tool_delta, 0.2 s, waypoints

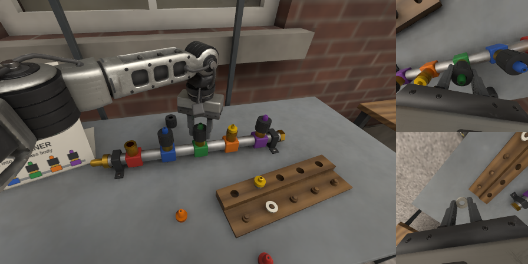R 437 260 230, 0 100 0, -94 0 34, 25. L 6 332 386, 0 100 0, -96 0 29, 40. Base. Camera 1250, 0 65 76, 100 0 0

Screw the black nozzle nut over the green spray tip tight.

R500500500500500500497 L500499500500500502513 B500500500
